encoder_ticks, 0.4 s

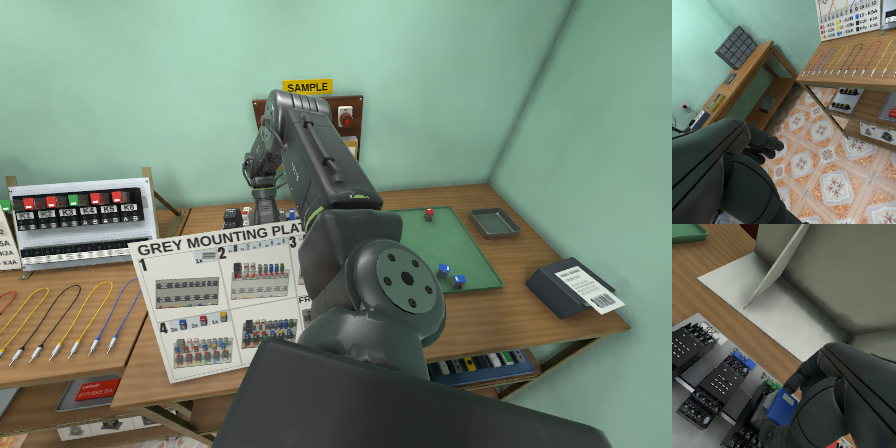R joints -65 125 -3 60 -9 74 24, 375 -545 869, 3 -12 -99, -38 92 -12, 16, tips 12 18 104, 12 56 104, 5 37 53, -9 36 47, -18 35 43. L joints 140 61 -123 114 87 -68 52, 507 259 1160, 0 0 -100, -100 0 0, 81, tips 13 10 103, 18 -89 104, 3 -90 105, -11 -90 102, -24 -88 86. Torso joints 730. Base. Head -75 43. Camera 73 -79 1406, 19 -71 -68, -97 -26 0
1305,3467,2012,2736,1945,2891,2316,16,12,18,104,12,56,104,5,37,53,-9,36,47,-18,35,43,3644,2738,652,3347,3041,1273,2642,81,13,10,103,18,-89,104,3,-90,105,-11,-90,102,-24,-88,86,730,0,0,2048,1195,2538

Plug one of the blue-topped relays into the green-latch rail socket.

1383,3467,1971,2767,1927,2906,2332,20,12,16,104,12,61,105,5,38,53,-9,36,47,-18,34,43,3646,2740,652,3350,3041,1271,2643,81,13,10,103,18,-89,104,3,-90,105,-11,-90,102,-24,-88,86,730,0,0,2048,1195,2538
